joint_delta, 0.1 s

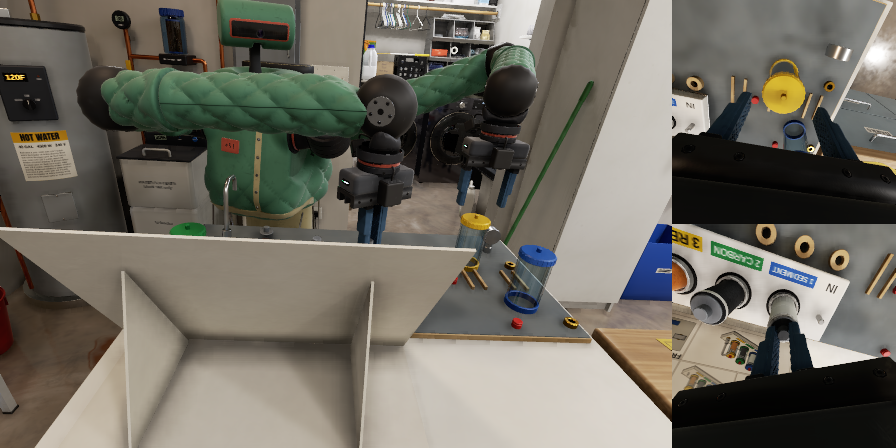R joints 103 -18 -86 69 -79 94 -137, 617 469 1045, 0 0 -100, -71 70 0, 13. L joints 43 123 -40 124 113 -83 25, 407 664 1068, 0 0 -100, -26 97 0, 74. Torso joints 558. Base. Camera 1135 521 1314, -88 -19 -43, -24 97 6

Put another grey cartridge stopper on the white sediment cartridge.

R500500500500500500500514 B500500500
